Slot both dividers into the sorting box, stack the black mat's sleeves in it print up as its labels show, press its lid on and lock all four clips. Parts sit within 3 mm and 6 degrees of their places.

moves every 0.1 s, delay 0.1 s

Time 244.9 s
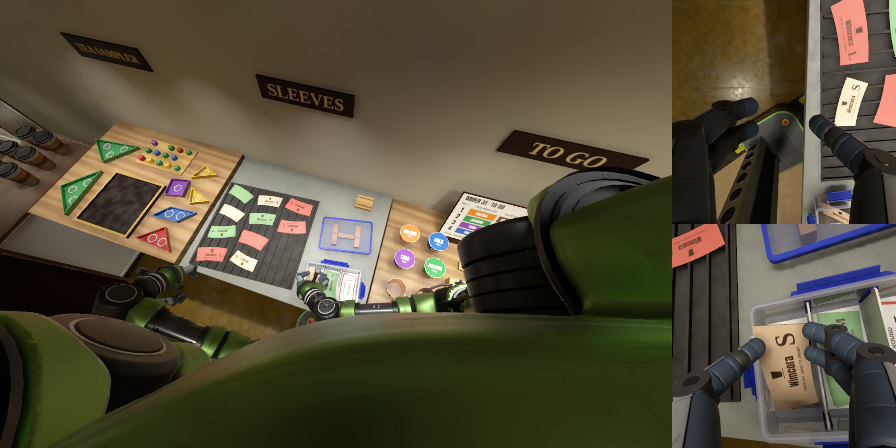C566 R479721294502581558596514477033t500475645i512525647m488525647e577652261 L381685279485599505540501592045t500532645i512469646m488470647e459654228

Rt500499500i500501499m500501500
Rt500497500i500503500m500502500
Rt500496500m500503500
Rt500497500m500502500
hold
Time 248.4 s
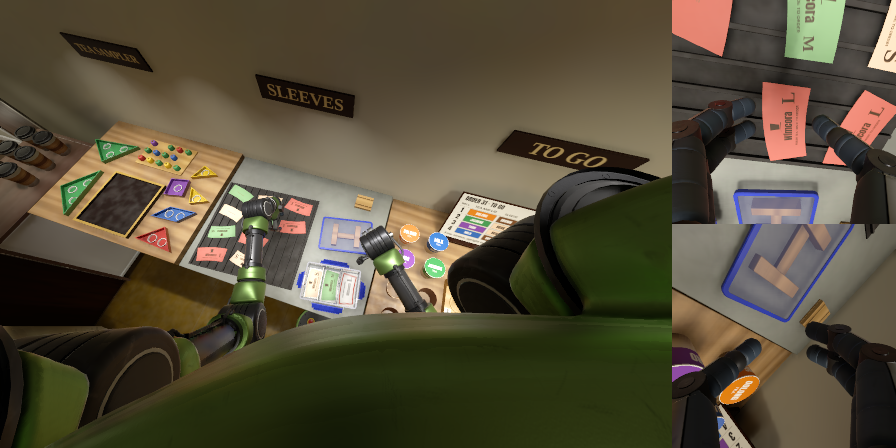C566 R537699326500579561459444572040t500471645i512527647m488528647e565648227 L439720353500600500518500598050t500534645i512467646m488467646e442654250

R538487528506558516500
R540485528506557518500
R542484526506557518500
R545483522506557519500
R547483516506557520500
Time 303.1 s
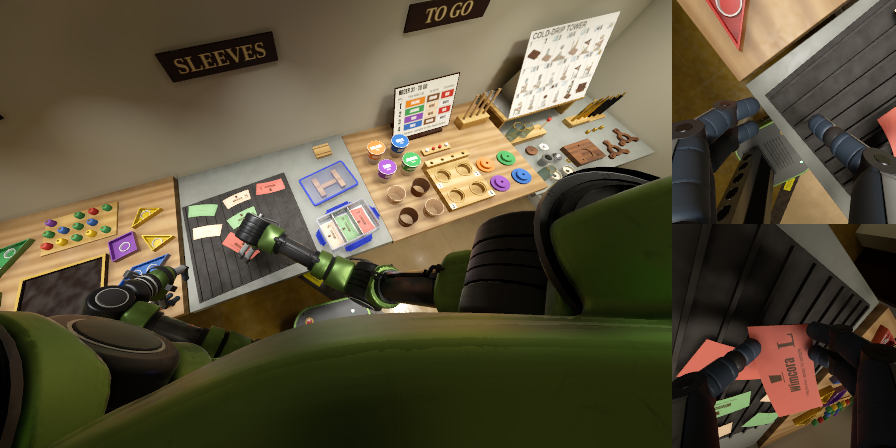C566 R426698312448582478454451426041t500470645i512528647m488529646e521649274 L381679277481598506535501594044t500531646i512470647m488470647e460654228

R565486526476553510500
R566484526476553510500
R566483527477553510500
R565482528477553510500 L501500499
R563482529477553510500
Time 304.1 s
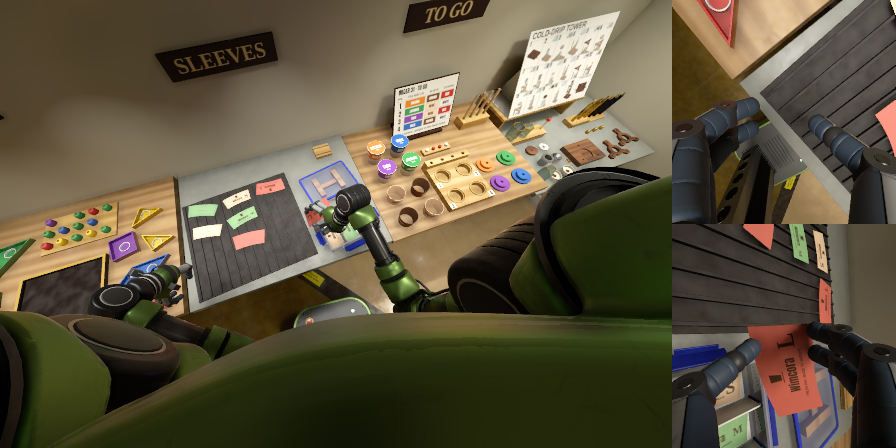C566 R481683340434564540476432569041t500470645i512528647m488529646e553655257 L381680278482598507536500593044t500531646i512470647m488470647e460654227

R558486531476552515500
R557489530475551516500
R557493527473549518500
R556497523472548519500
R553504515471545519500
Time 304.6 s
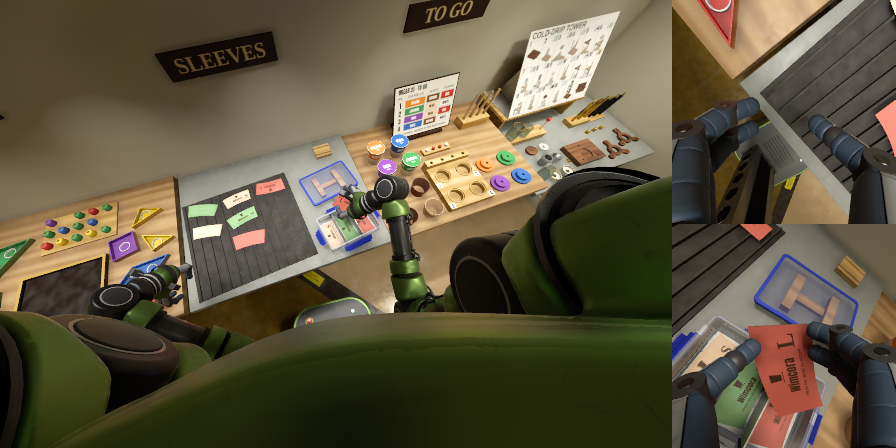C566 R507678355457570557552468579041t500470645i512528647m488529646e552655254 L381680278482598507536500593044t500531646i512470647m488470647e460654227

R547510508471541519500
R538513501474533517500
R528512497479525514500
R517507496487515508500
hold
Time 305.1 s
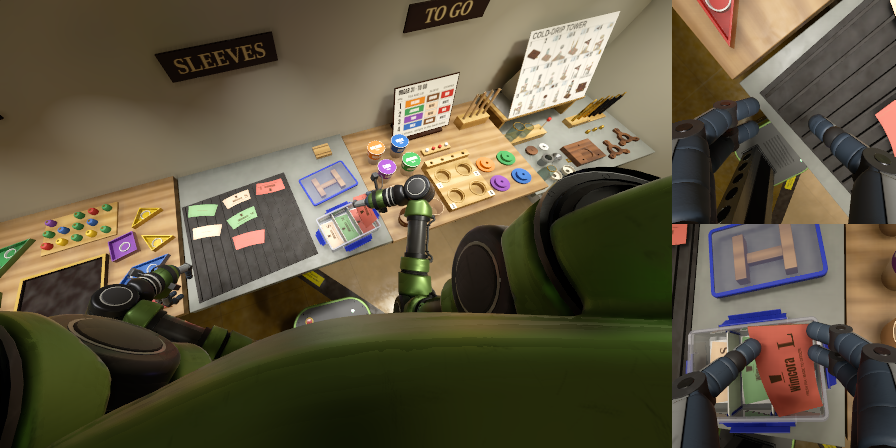C566 R525683357466582546589513543041t500470645i512528647m488529646e550655255 L381680278482598507536500593044t500531646i512470647m488470647e460654227

R502500499
hold
hold
hold
R500506498501500500500
R500513498502500501500
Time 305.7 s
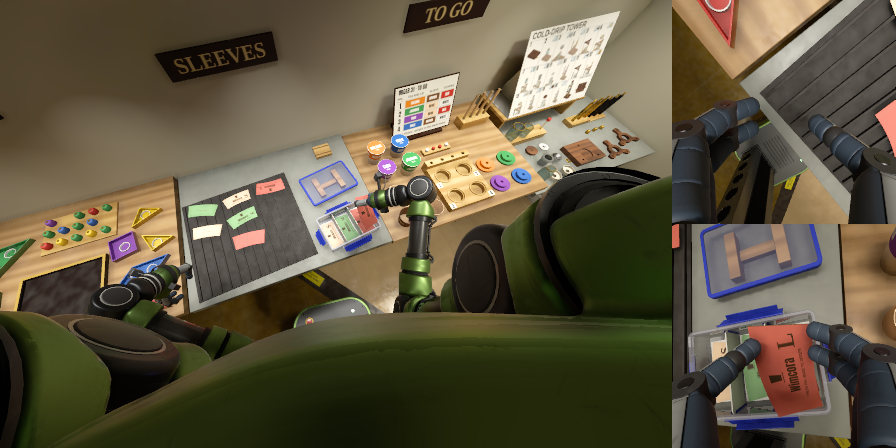C566 R526683357466583545590515540041t500470645i512528647m488529646e550655255 L381680278482598507536500593044t500531646i512470647m488470647e460654227

R500522498502500501500
R500527498
R500528499501500500500
R500525499
R500519499
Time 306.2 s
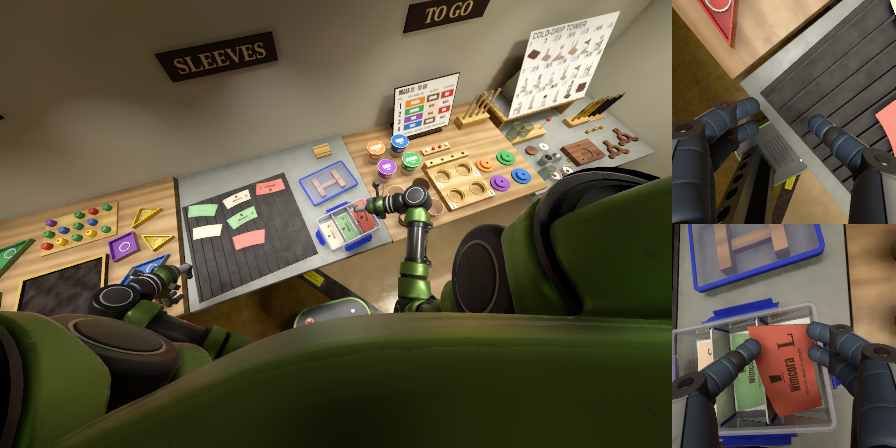C566 R526694357465581547590515540041t500470645i512528647m488529646e550655253 L381680278482598507536500593044t500531646i512470647m488470647e460654227

R500513499
R500507499t500502500i500499500m500499500
Rt500499500i500502500m500501500
Rt500497500i500504500m500503500
Rt500496500
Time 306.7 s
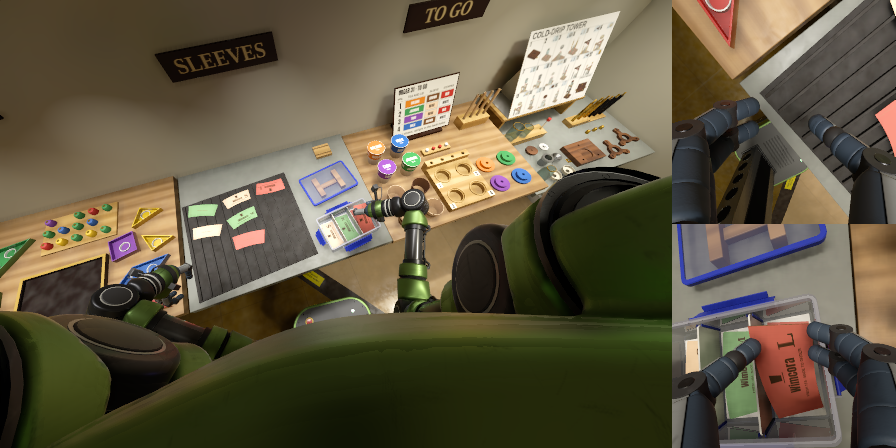C566 R526698357465581547590515540042t500470645i512529647m488529646e550655252 L381680278482598507536500593044t500531646i512470647m488470647e460654227

hold
hold
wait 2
R501494499 L495500510500497498500
R501487499 L490501524500493497500
R500478499 L484503541500488495500
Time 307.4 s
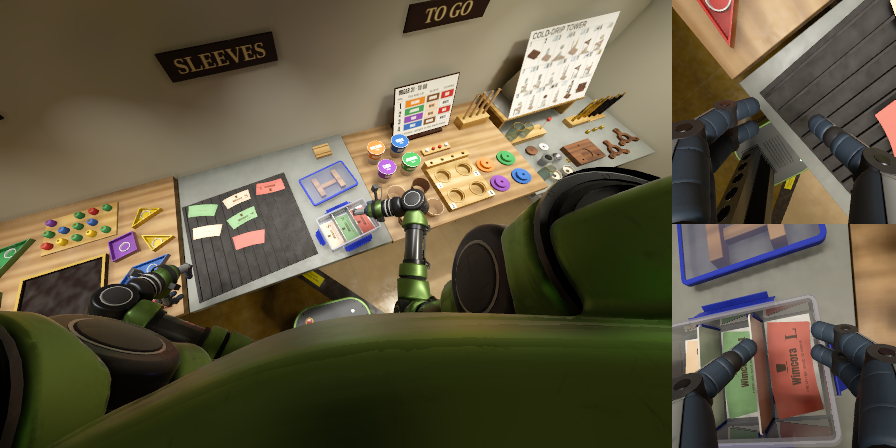C566 R526698357466581547590515540048t500467645i512532647m488532646e550655252 L381680279483598507536500593044t500531646i512470647m488470647e459654227

R502472498500501500500 L480505554501485494500
R514472493497506499500 L478509564501483493500
R529475486494512498500 L477513569501481493500
R546477477490520496500 L478518570501480494500
R556478472488525495500 L478521568501479494500
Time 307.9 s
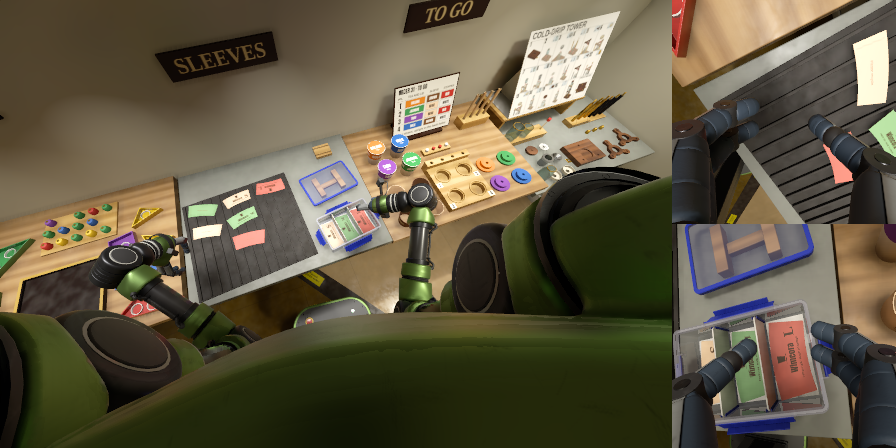C566 R531687355469583546593515534048t500467645i512532647m488532646e550655251 L372683303491600503514498599044t500531646i512470647m488470647e442655235

R563480469486529495500 L480526564500479495500
R565484468486532495500 L481529559499480495500
R566489468486535495500 L485527548499483497500
R566492468486537496500 L488522536499486498500
R565496468486539497500 L494513520
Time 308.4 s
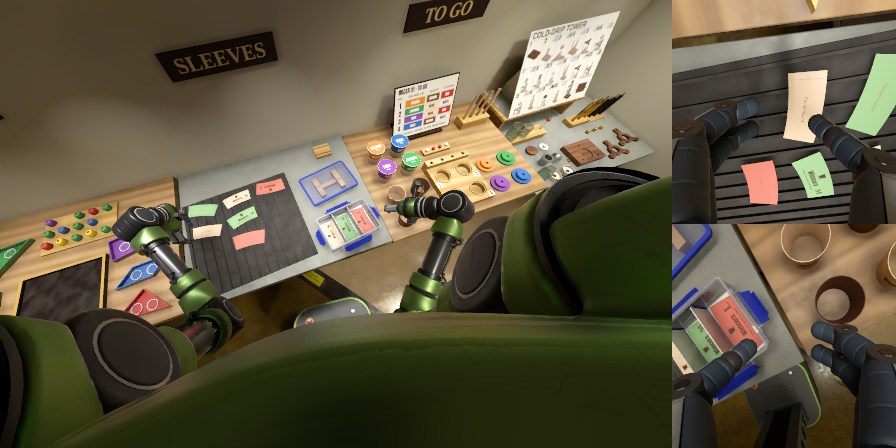C566 R558680342494593536599511488048t500467645i512532647m488532646e544654244 L363695331499600500483500599044t500531646i512470647m488470647e426652252

R561500468487538498500 L498506507500496500500
R551502472489533499500
R539503478492526499500
R523502487495516499500
hold
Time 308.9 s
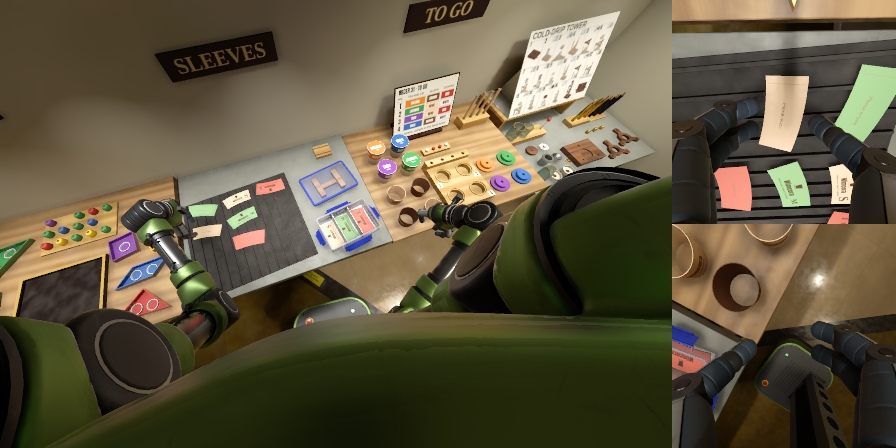C566 R584679328511598516577502436048t500467645i512532647m488532646e539654246 L362698336500600499475501597044t500531646i512470647m488470647e424651255

hold
hold
L500499499
hold
hold
L501510499
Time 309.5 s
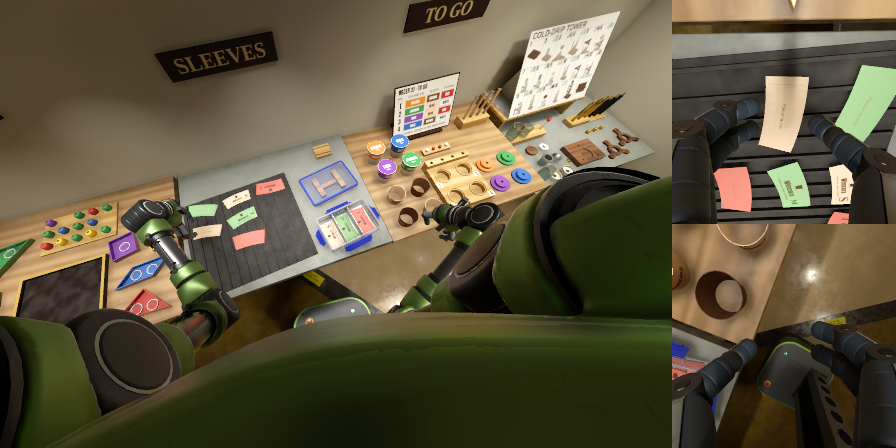C566 R586680328512598514575500434048t500467645i512532647m488532646e540654246 L362698336500600499475500597044t500531646i512470647m488470647e424651255

L501521500501500500500
L501529499
L500528499
L500522499
L501514499
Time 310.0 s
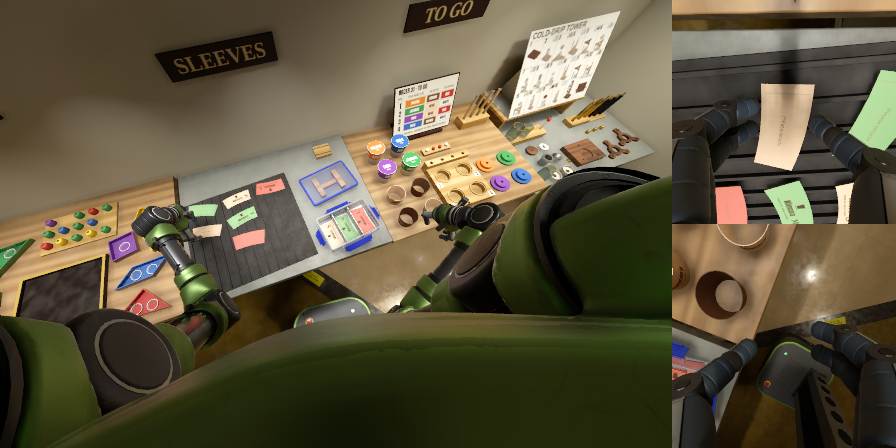C566 R586680328512598514575500434048t500467645i512532647m488532646e540654246 L362708336500600500476500597044t500531646i512470647m488470647e424651255

L501506499
hold
hold
Lt500495500i500505500m500504500
Lt500489500i500511500m500511500
Lt500496499i500503499m500503499
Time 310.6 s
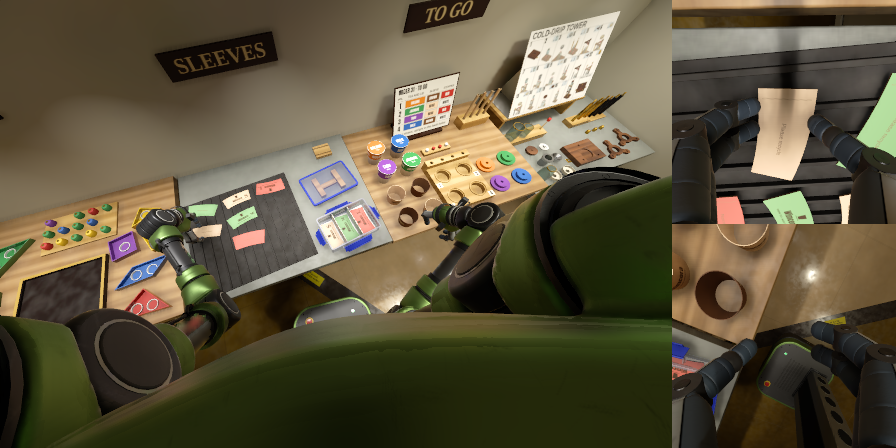C566 R586680328512598514575500434048t500467645i512532647m488532646e539654246 L362711336500600500475500597039t500529646i512472647m488472647e424651255

Lt500495499i500505499m500505499
hold
Lt500495499
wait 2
R489497501502498506500t500501500i500498500m500499500 L500498499
R475494504505494512500t500504499i500496499m500497499 L500494499
R457490506507489520500t500501500i500499500m500499500 L500488500
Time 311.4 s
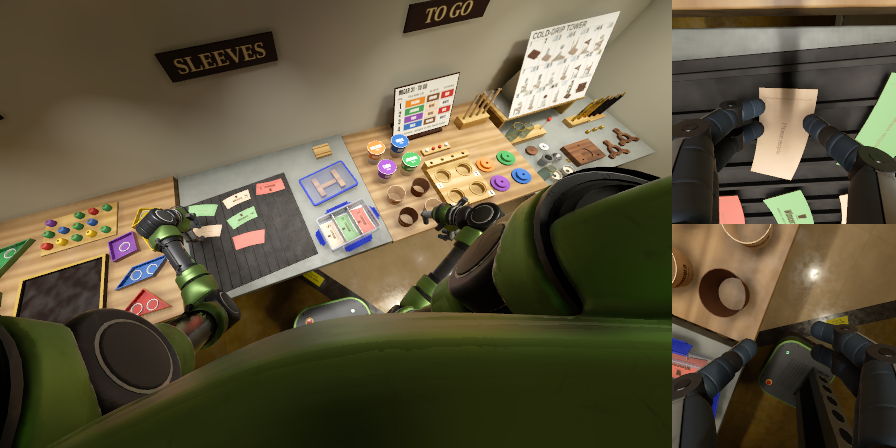C566 R583679328509598516576504435047t500467645i512531647m488531646e539654246 L362710336500600500476500597034t500526645i512475647m488475647e424651255

R444488507509485526500t500504500i500497500m500497500 L503483499501501499500
R434486506510481530500t500500501i500499500m500500501 L516479498504506493500
R430485505510478533500t500504500i500496500m500497500 L532477496508512485500
R427485504510476534500t500500501i500501500m500499500 L548473494513519480500
R426487503509474535500i500501500 L558470493516524478500
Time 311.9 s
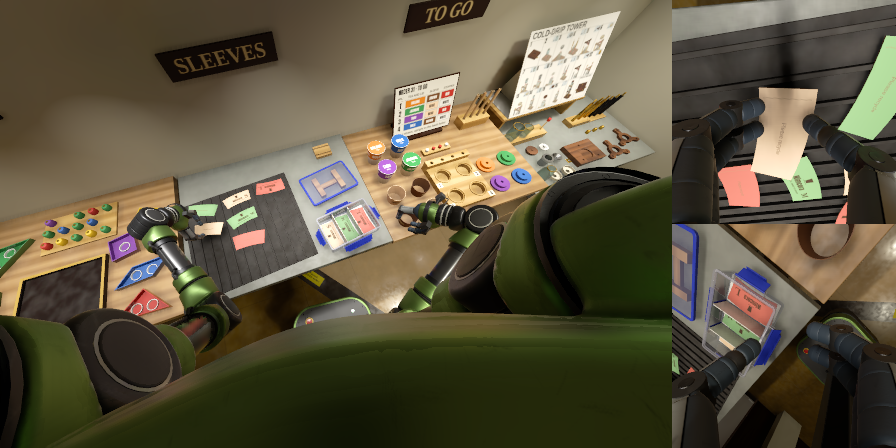C566 R556673331464590525580544459040t500471645i512528646m488529647e539653244 L369703335511599506484496599034t500526645i512475647m488475647e425652253

R426488500509473536500t500499500m500501500 L564468492519527479500
R426488498508472537500 L567468491520529480500
R426488497506472539500 L569470491521530481500
R425489496504472541500 L570472491522530482500
R426490496500474542500 L570475491524529483500
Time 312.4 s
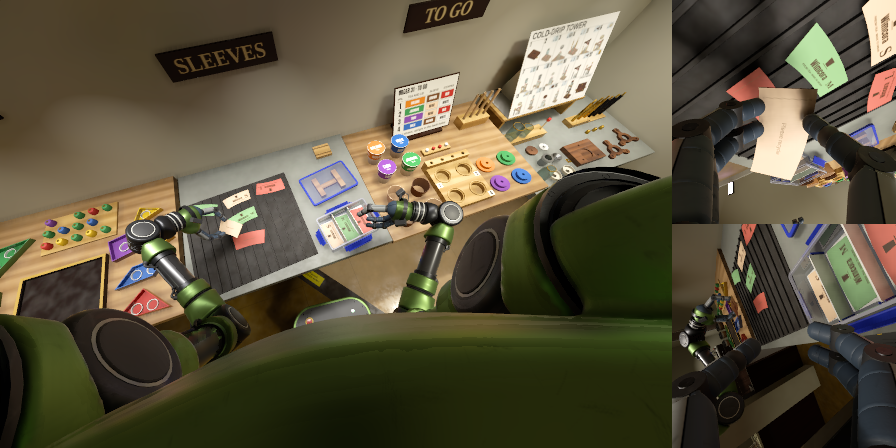C566 R521667331415553507553585495042t500470645i512529646m488529646e545654246 L398689333545587521520467592034t500526645i512475647m488475647e431654246

R430491496497477540500 L570476491525527484500
R441493496494483534500 L571477491526526484500
R454495497493488526500 L572477490526524483500
R473498497495494515500 L572478490527522482500
R488499498 L571478489528520481500
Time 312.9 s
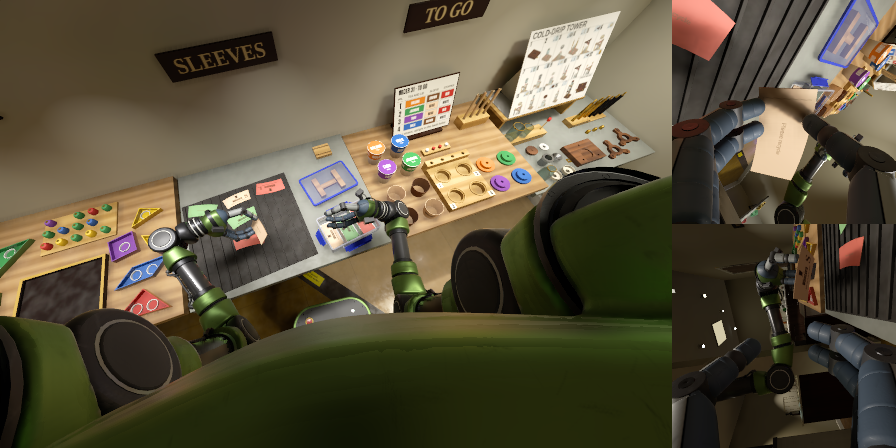C566 R494663329403503478504600498042t500470645i512529646m488529646e551655256 L430678329572564527540430559034t500526645i512475647m488475647e439655239

L571478488528518479500
R500499499 L571478488527515477500
R500499499500500500500 L568479487525512475500
L563480487523509474500
R500500500 L552483488518506476500
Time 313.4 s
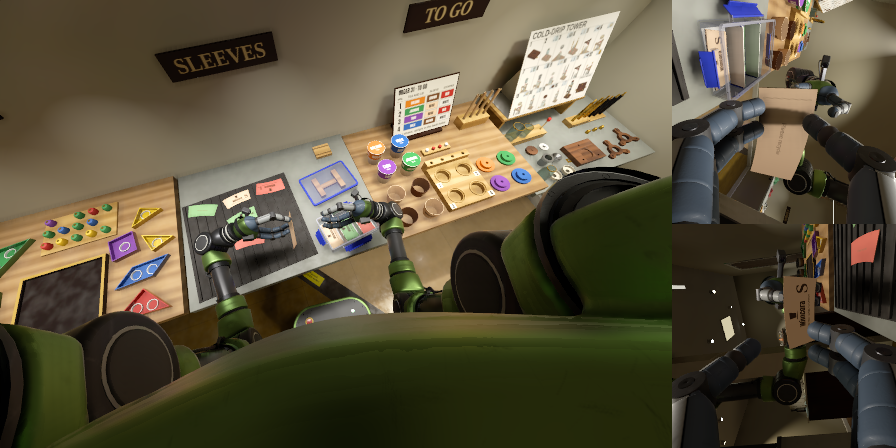C566 R492663329403500477501600497042t500470645i512529646m488529646e551655258 L462667325594525525522404516034t500526645i512475647m488475647e444655233

L540487489513503480500
L523492492507501488500
L510496496
hold
hold
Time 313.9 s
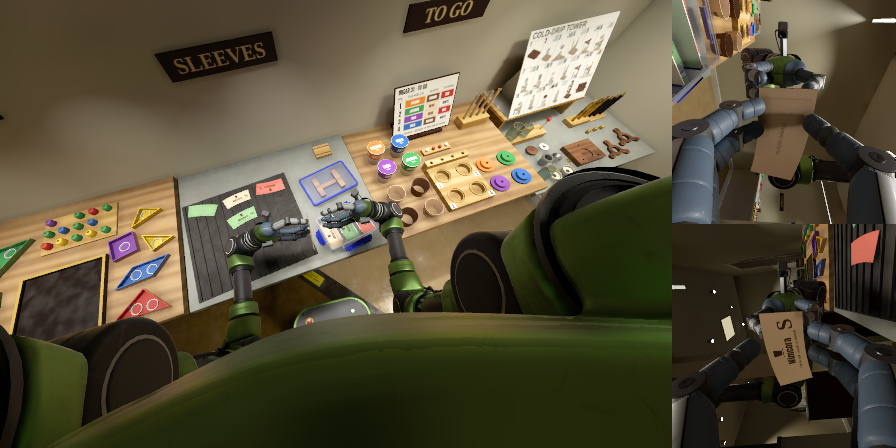C566 R492663329403500477501600497042t500470645i512529646m488529646e551655258 L475662322597500524500400500034t500526645i512475647m488475647e445655229

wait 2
R489499496
R478499493501500501500
R473499492
R478499494
R485499496
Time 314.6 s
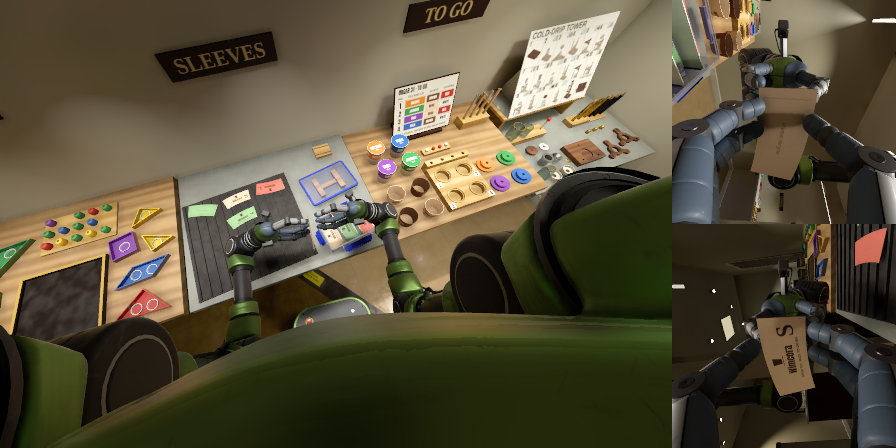C566 R486663327403500477500600497042t500470645i512529646m488529646e551655258 L475663322597500523500400500034t500526645i512475647m488475647e445655229

R491499497
R495499498
hold
hold
Rt500504500i500496500m500496500
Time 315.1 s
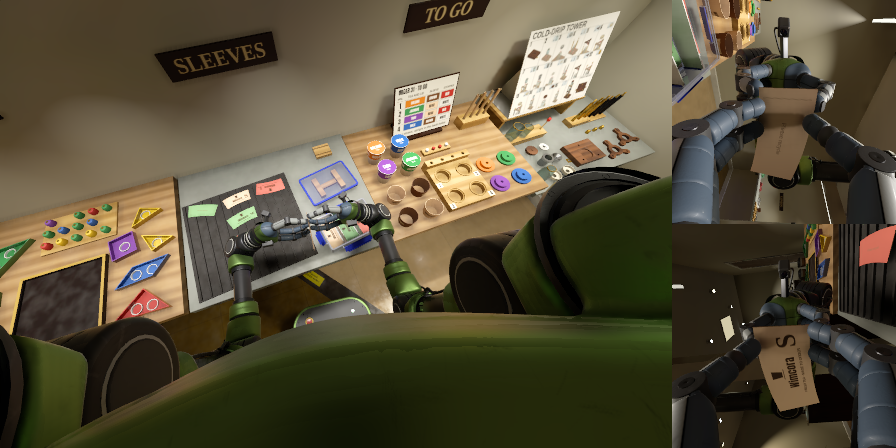C566 R481663326403500477500600497042t500470645i512529646m488529646e551655258 L475663322597500523500400500034t500526645i512475647m488475647e445655229

Rt500507500i500493500m500492500
Rt500503500i500498500m500498500
Rt500507498i500495499m500494499
Rt500507498i500495499m500494499
Rt500508498i500494499m500493499
Rt500509497i500493498m500492498
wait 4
R501499499 Lt500498499i500502499m500502499
Lt500501500i500499500m500499500
Lt500504500i500496500m500496500
Lt500504500
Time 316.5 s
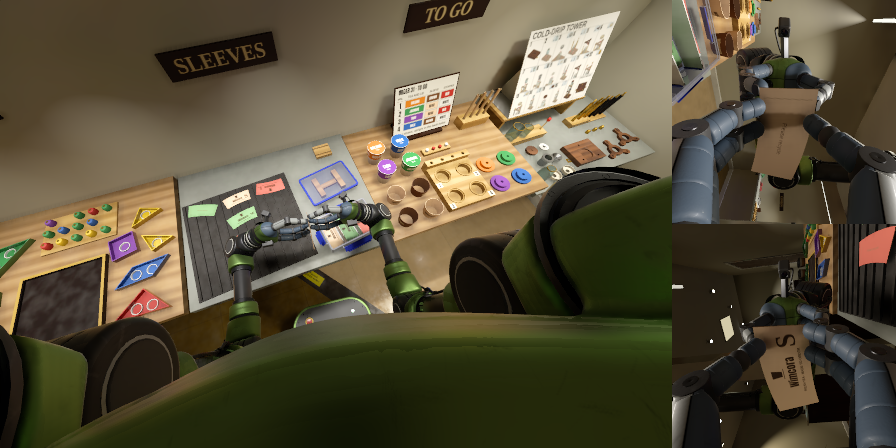C566 R482662326403500477500600498034t500475645i512525646m488526646e551655258 L475663322597500523500400500034t500526645i512475646m488475646e445655229

hold
R500500498
L497499498
R501500499 L492499497
R504499500 L484500495
R508499502502500498500 L478500495500500501500t500503500i500497500m500497500
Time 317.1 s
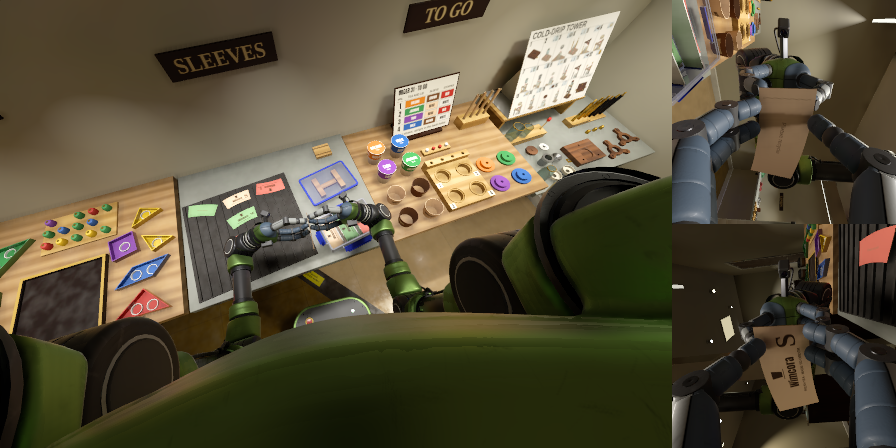C566 R482663326403500477500600497034t500475645i512525646m488526646e551655257 L473662321597500523500400500041t500530645i512471647m488471646e445655230

R516497507509504490500 L470502503496500506500
R521496511518509480500 L462504514492500513500t500502500m500498500
R519502514525512468500 L452507523486499519500
R512511514529513458500 L443509526482496523500
R506523515529513452500 L437511526479493523500
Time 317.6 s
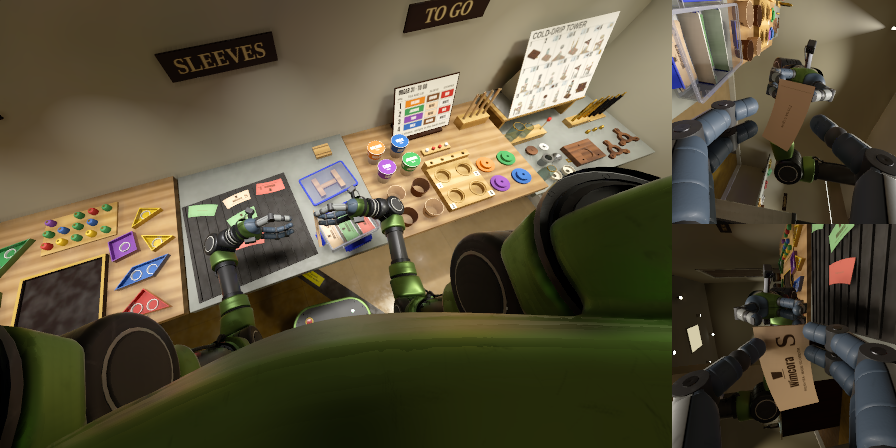C566 R488663330404523487521597514034t500475645i512525646m488526646e551655254 L459664325596515523513401509046t500533645i512469647m488469646e443655236

R504532516529513450500 L434512525477490521500
R505539514528512451500 L434513523476488519500
R508540512528510454500 L434513522476486518500
R510533509524506462500 L434513521477483517500
R510523506519503471500 L435514521477481516500
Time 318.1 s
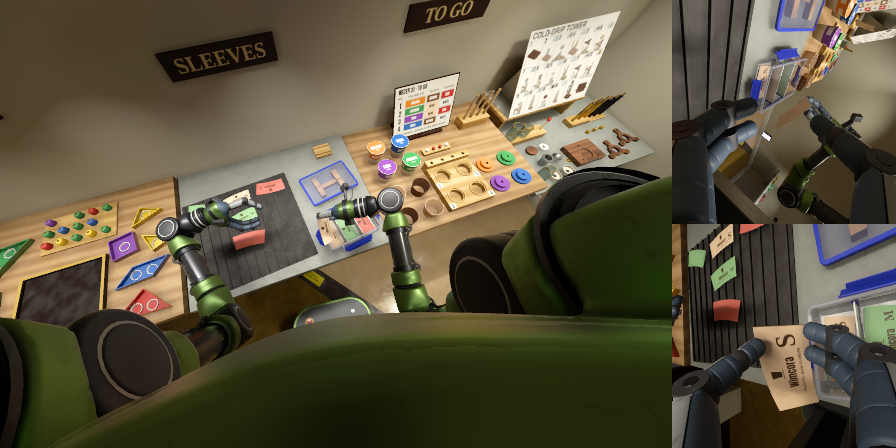C566 R491678338445579527582544538034t500475645i512525646m488526646e554654246 L430671336582551524537419545046t500533645i512469647m488469646e432654248

R508512503512502483500 L435515521477480515500
R504505501506501492500 L435516521477479514500
L435518521478478514500
L436519520479477515500
R501500499 L437520520480476516500
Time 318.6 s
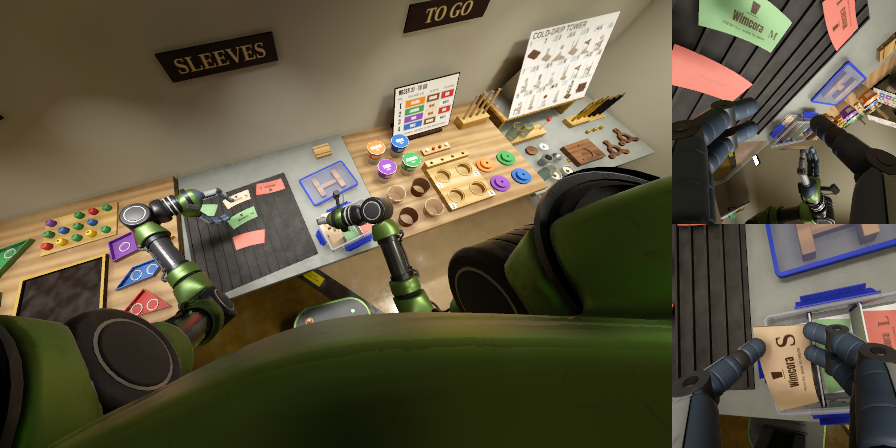C566 R494685340469584543591513540034t500475645i512525646m488526646e557654243 L400679346561576522532450581046t500533645i512469647m488469646e421649257

L438521520481475517500
L438523520482475519500
L439524520482476521500
L442525519483478523500
L447523518485480524500
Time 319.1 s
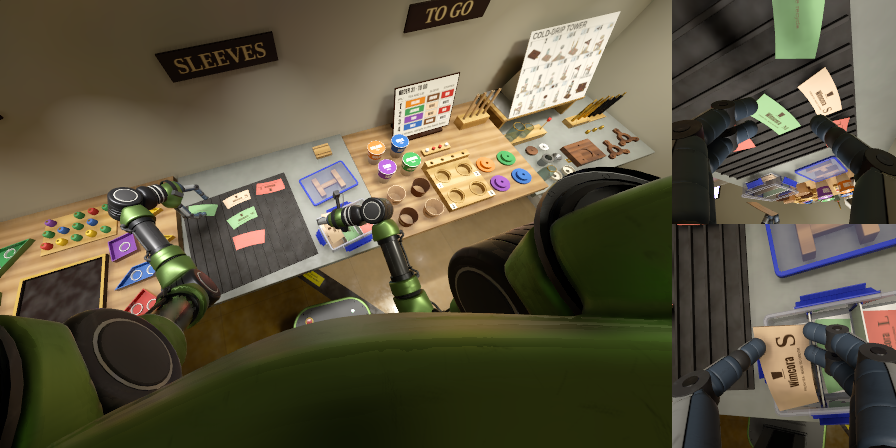C566 R495685340469585543591513540034t500475645i512525646m488526646e557654243 L371690354533593514506483598046t500533645i512469647m488469646e412643267

L456519515488484522500
L467513512491488519500
L481507507495493513500
hold
hold
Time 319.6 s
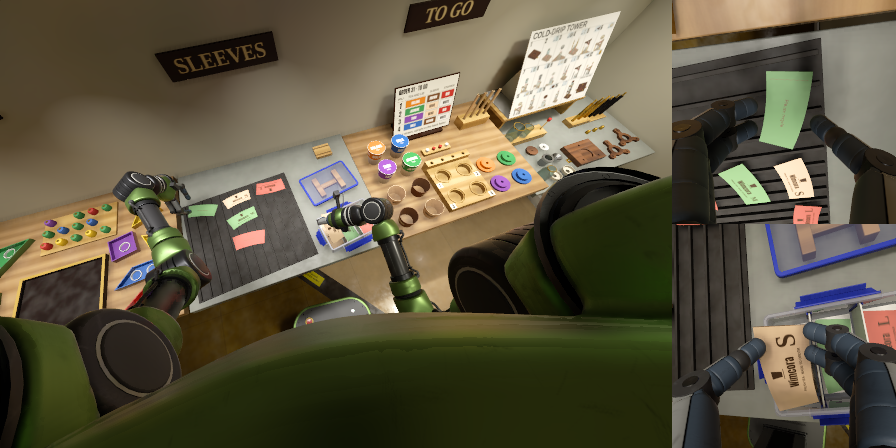C566 R495685340469585543591513540034t500475645i512525646m488526646e558654243 L351698360502600501485500599046t500533645i512469647m488469646e408637276

hold
hold
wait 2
L502499499
L502499499
hold
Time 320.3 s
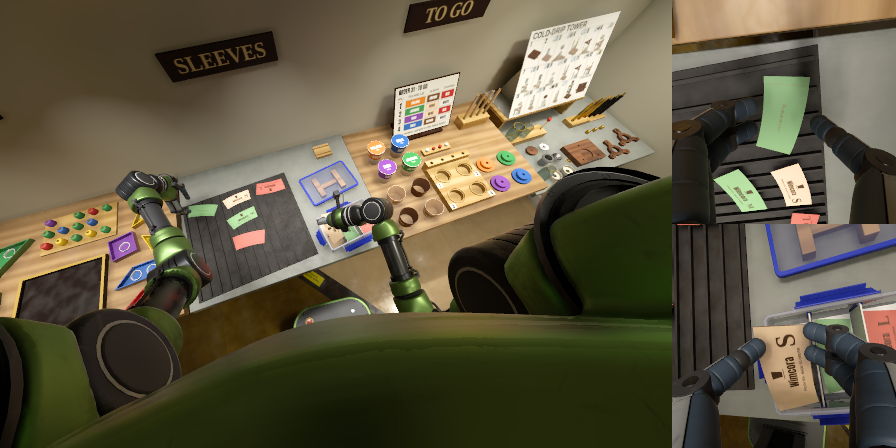C566 R495685340469585543591513540034t500475645i512525646m488526646e557654243 L350698360500600500485500599046t500533645i512469647m488469646e408637276

hold
R501506500
R500514500499500499500
R500523500
R500528499
R501529499
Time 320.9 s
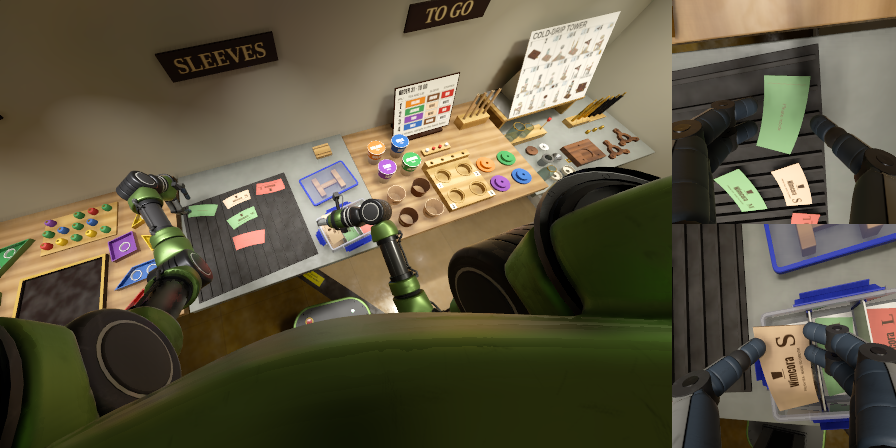C566 R494690340469585542591513540034t500475645i512525646m488526646e557654243 L350698360500600500485500599046t500533645i512469647m488469646e408637276

R501525499
R501519499
R501513499t500509498
R501507499t500506499i500496499m500495499
Rt500501500i500499500m500499500
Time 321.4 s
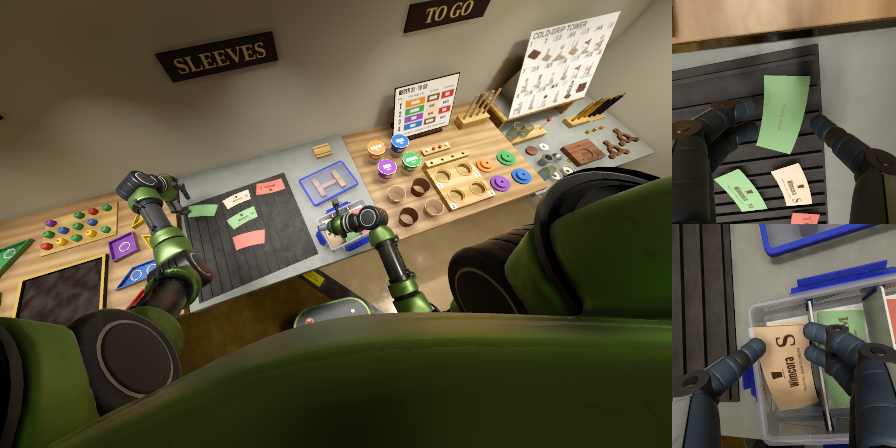C566 R494700340469585542591513540034t500475645i512525646m488526646e558654242 L350698360500600500485500599046t500533645i512469647m488469646e408637276

Rt500497500i500503500m500502500
Rt500496500
Rm500502500
hold
hold
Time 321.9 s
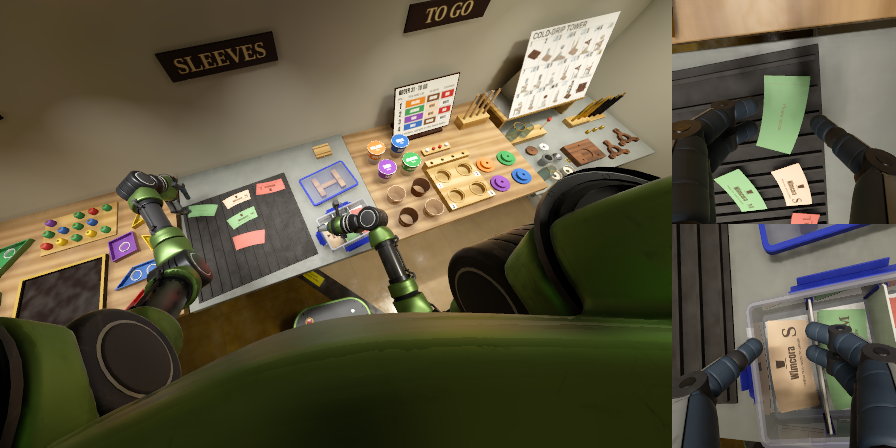C566 R494700340469585542591513540040t500471645i512528646m488528647e558654242 L350698360500600500485500599046t500533645i512469647m488469646e408637276

hold
L502510499
L502521499
L502530499
L501529500
L501522500
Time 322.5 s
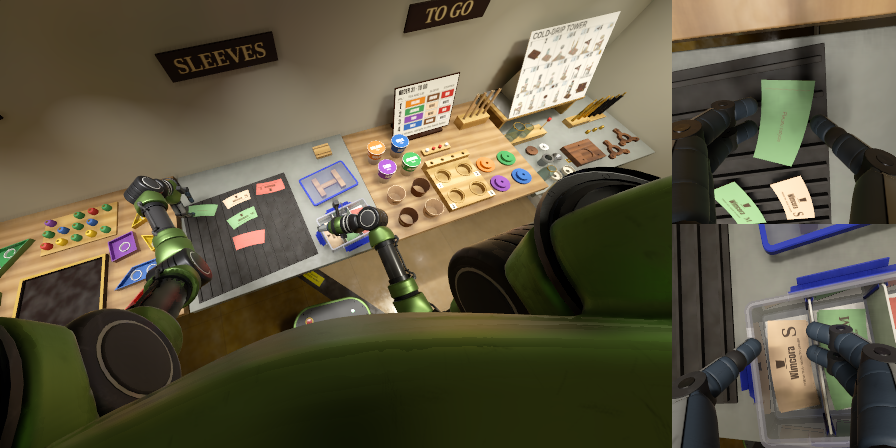C566 R494700340469585542591513540040t500471645i512528646m488528647e558654242 L351706360500600500485500599046t500533645i512469647m488469646e408637277

L501513499
L501505499
L501501499
hold
Lt500496500i500504500m500504500
Lt500492500i500507500m500507500
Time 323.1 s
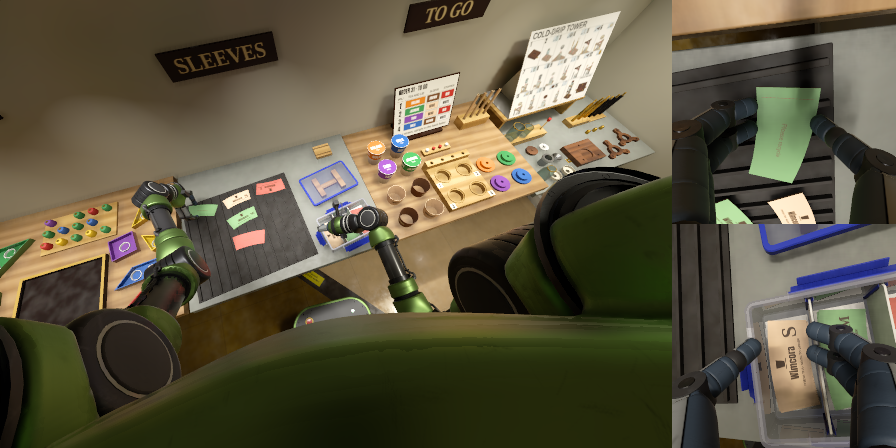C566 R494700340469585542591513540040t500471645i512528646m488528647e558654242 L351711361500600500485500599046t500532645i512469647m488469646e407636278

Lt500496500i500503500m500503500
L501500499t500495499i500504499m500504499
Lt500496499i500504499m500504499
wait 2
R501494499 L501497499
R501487499 L501494499
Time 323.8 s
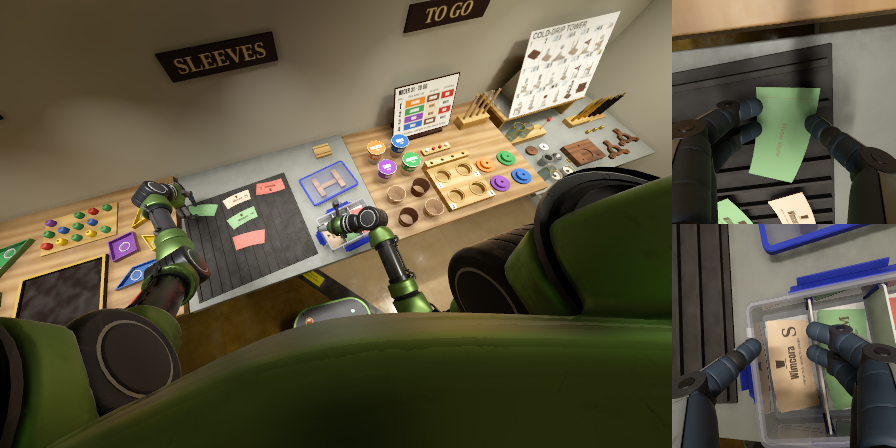C566 R494700340469585542591513540040t500471645i512528646m488528647e557654243 L350711361500600500485500599037t500528645i512473646m488473646e407636278

R501478499 L501488499
R501472500499501502500t500497500i500503500m500503500 L503483498501501499500
R505473501491504511500 L516479495504505492500
R509475501482506523500 L532477490508509484500
R510471497475505536500 L548475485512515477500
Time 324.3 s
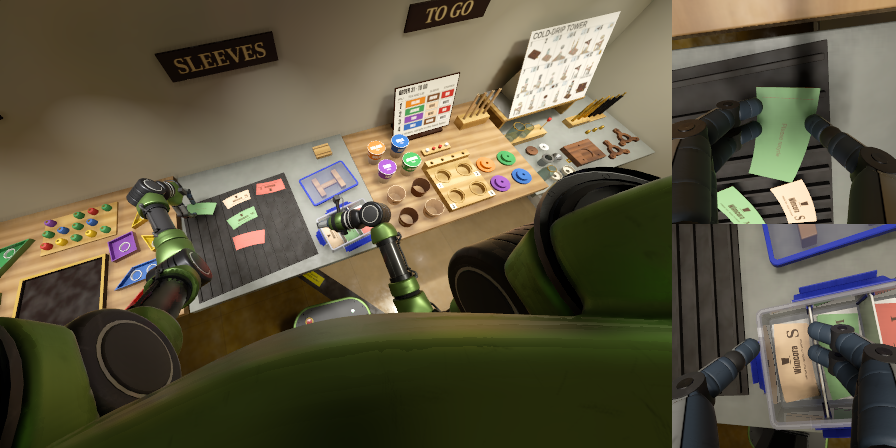C566 R495691340467585540591517538044t500469645i512530647m488530647e557654243 L352706360503600502486499599037t500528645i512473646m488473646e408637276

R508462492471502545500 L558471482515519475500
R505456487471496551500 L565470479517523476500
R504456484473491553500 L568470478518524478500
R500461483475486552500 L569472477519525480500
R496467483477483549500 L569474478520525482500
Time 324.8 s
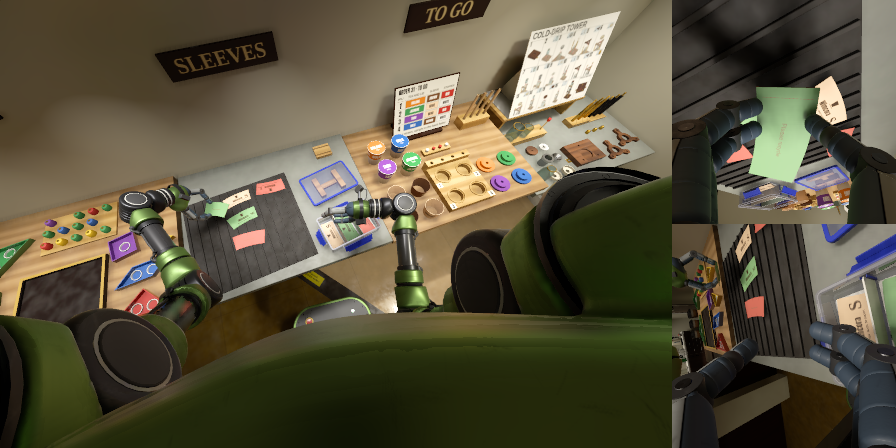C566 R496675336418556507557581517046t500468645i512531647m488530647e551655248 L378694353538591517511477597037t500528645i512473646m488473646e414645264

R491475485481483540500 L569476478521524484500
R489483486486485530500 L570478478522524485500
R491490490492491517500 L571479477523523485500
L571480477523522485500
L571480477523520485500
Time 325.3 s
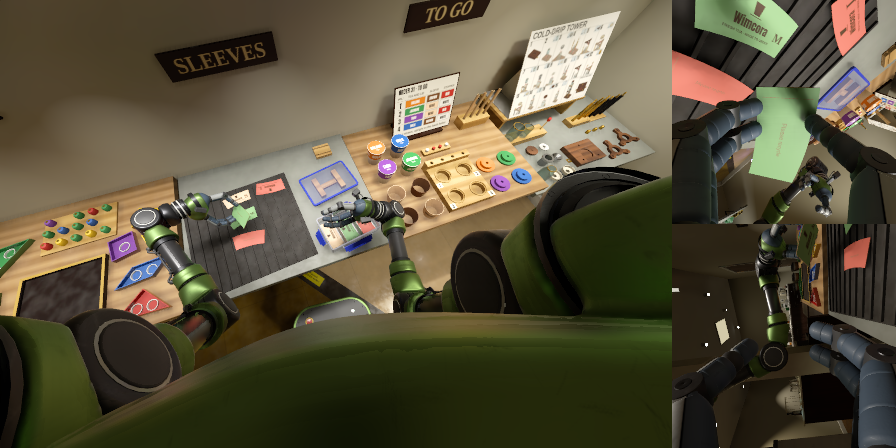C566 R492663329403501477501600497046t500468645i512531647m488531647e551655258 L412682343567570524536440572037t500528645i512473646m488473646e428652251

L572481478524518484500
R501500500 L572481478524517483500
L571481478524515483500
L570481477524512482500
L569480476523510480500
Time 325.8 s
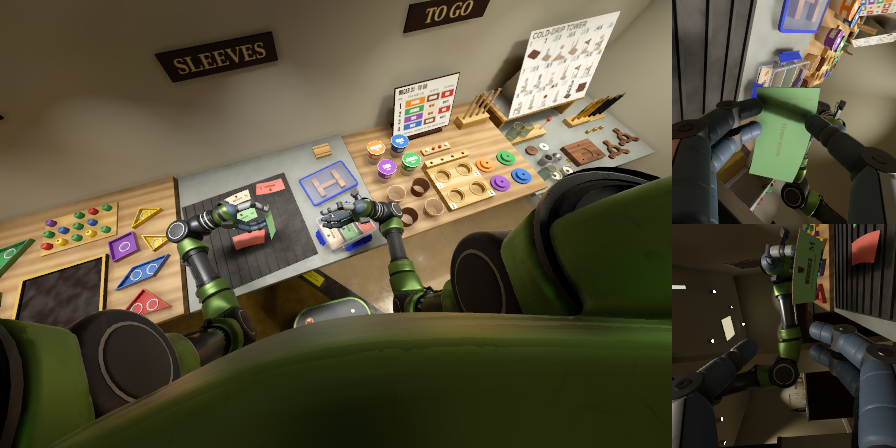C566 R492663329403500477501600497046t500468645i512531647m488531647e551655258 L441674335586545525534414539037t500528645i512473646m488473646e437655244

L567480475522508479500
L562481475520506479500
L551484477515503481500
L538487480511501484500
L521492487506500490500
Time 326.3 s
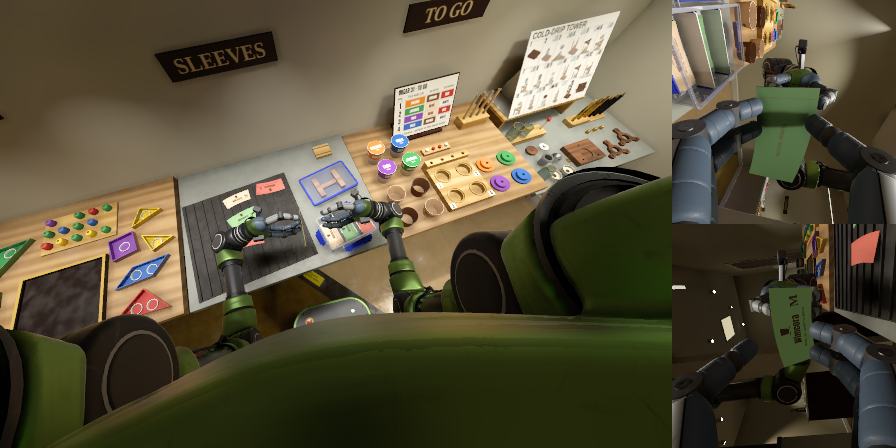C566 R492663329403500477501600497046t500468645i512531647m488531647e551655258 L470665325597510524509401505037t500528645i512473646m488473646e444655232

L509496494503500495500
hold
L500500499500501499500
L500500499
hold
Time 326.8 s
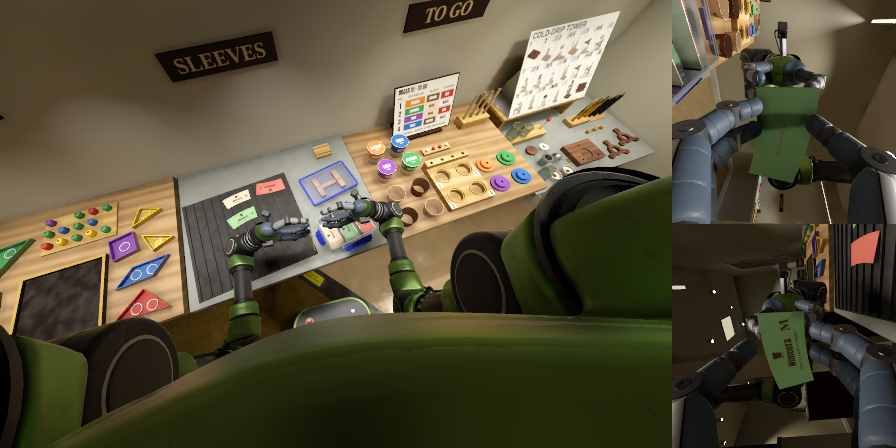C566 R492663329403500477501600497046t500468645i512531647m488531647e551655259 L475662322597500523500400500037t500528645i512473646m488473646e445655229

hold
hold
R500499498
R499499498 L499500499
hold
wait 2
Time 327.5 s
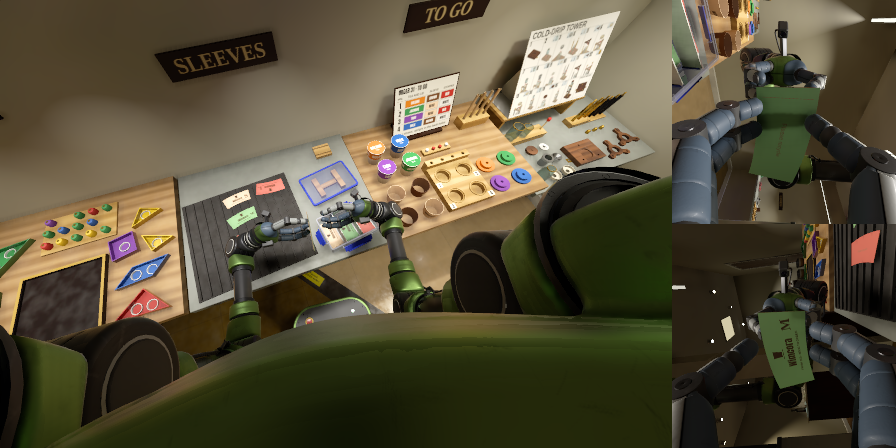C566 R492663329403500477501600497046t500468645i512531647m488531647e551655258 L475663322597500523500400500037t500528645i512473646m488473646e445655230

R489499496
R478499493
R474499492
R478499494
R485500496
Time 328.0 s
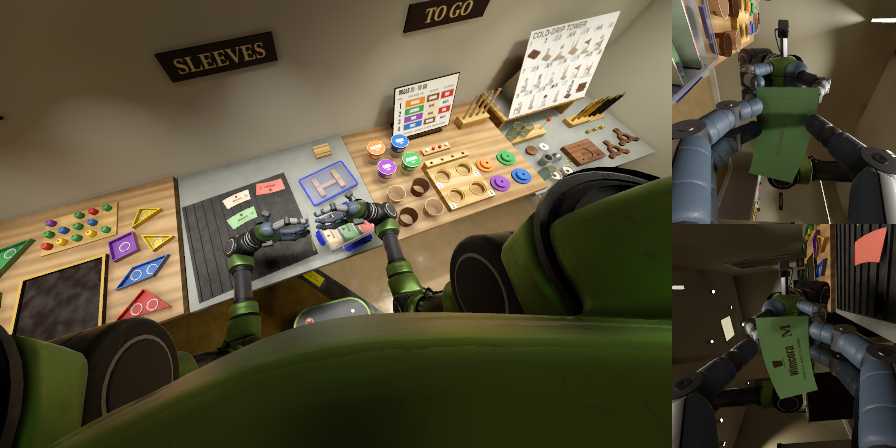C566 R486662327403500477501600497046t500468645i512531647m488531647e551655257 L475663322597500523500400500037t500528645i512473646m488473646e445655230

R491500497
R495500498
hold
hold
Rt500504500i500496500m500496500
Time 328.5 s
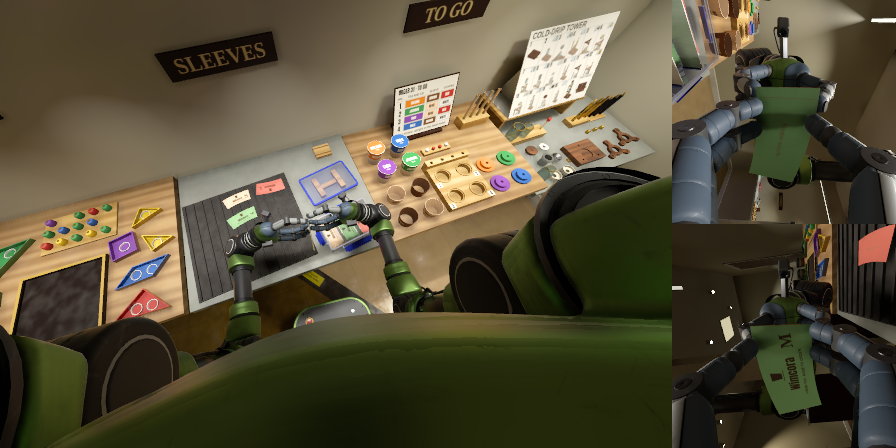C566 R481663326403500477501600497046t500468645i512531647m488530647e551655257 L475663322597500523500400500037t500528645i512473646m488473646e445655230

Rt500508500i500493500m500493500
Rt500503500i500497500m500497500
R500499498t500506499i500495499m500494499
Rt500506498i500495499m500493499
Rt500507498i500494499
Rt500508498m500493499
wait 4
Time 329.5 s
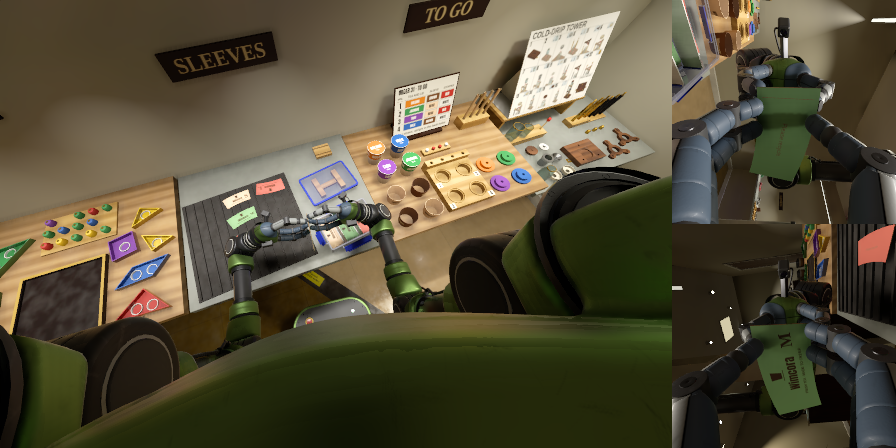C566 R481663326403500477501600497037t500473645i512527647m488527647e552655257 L475663321597500523500400500038t500528645i512473646m488473646e445655230

Lt500498499i500501500m500501500
Lt500501500i500498500m500498500
Lt500504500i500496500m500496500
hold
Lt500504500i500495501m500496500
R500500499 L500499499i500498501m500498501
L497499498t500503500m500499500
L492499497t500502501
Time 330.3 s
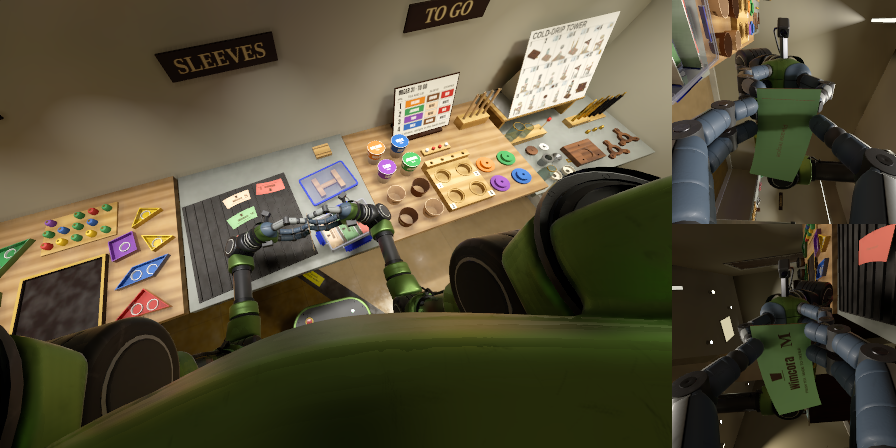C566 R481663326403500477501600497037t500473645i512527647m488527647e552655257 L474663321597500523499400500047t500533645i512469647m488468647e445655230

R504499500 L485499495t500500501
R509499502502500498500 L477499493500499502500t500496500i500505500m500504500
R518497508510504491500 L467498488499496511500t500488500i500511500m500511501
R525497515519509482500 L458497482497492522500t500496499i500503499m500503500
R529501520528512470500 L446498477492486532500t500498500i500503500m500502500
